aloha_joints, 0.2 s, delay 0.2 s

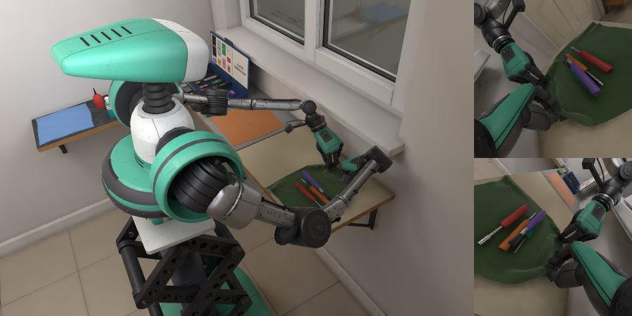R joints 47 18 -34 63 67 -73 -78, 577 -99 30, 18 0 -98, 0 100 0, 0, tips 16 44 123, 24 55 125, 6 54 124, -10 43 56, -21 42 51. L joints 59 19 -61 60 84 -60 -70, 576 28 30, 17 -1 -99, 1 100 -1, 0, tips 16 -42 123, 23 -55 125, 5 -53 124, -10 -43 56, -22 -42 51. Torso joints 277. Base. Camera -101 -771 956, 29 71 -65, 88 -45 -10
[1.028, 0.334, -1.056, 1.042, 1.461, -1.039, -1.225, 0.00, 0.016, -0.042, 0.123, 0.023, -0.055, 0.125, 0.005, -0.053, 0.124, -0.010, -0.043, 0.056, -0.022, -0.042, 0.051, 0.817, 0.321, -0.597, 1.106, 1.178, -1.275, -1.363, 0.00, 0.016, 0.044, 0.123, 0.024, 0.055, 0.125, 0.006, 0.054, 0.124, -0.010, 0.043, 0.056, -0.021, 0.042, 0.051, 0.277, 0.000, 0.000, 0.000]

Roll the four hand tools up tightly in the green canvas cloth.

[1.038, 0.293, -1.052, 0.955, 1.473, -1.041, -1.272, 0.00, 0.016, -0.051, 0.120, 0.022, -0.048, 0.123, 0.006, -0.049, 0.122, -0.010, -0.043, 0.056, -0.021, -0.042, 0.051, 0.850, 0.291, -0.600, 1.016, 1.185, -1.272, -1.404, 0.00, 0.016, 0.052, 0.120, 0.022, 0.049, 0.123, 0.006, 0.050, 0.123, -0.010, 0.043, 0.056, -0.021, 0.042, 0.051, 0.277, 0.000, 0.000, 0.000]
